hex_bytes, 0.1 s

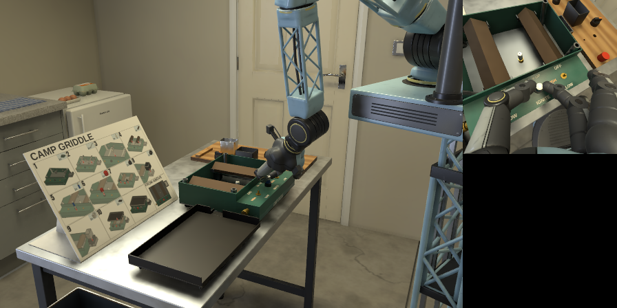R 115 515 1270, -30 74 60, 84 -10 54, 9, tips 0 -18 175, 30 98 175, 0 14 177, -30 95 177. Base. Camera 611, 0 33 94, 100 1 0

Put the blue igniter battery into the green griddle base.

7ED7FA818800800800FFF800800800800800800800800800800800800800800800
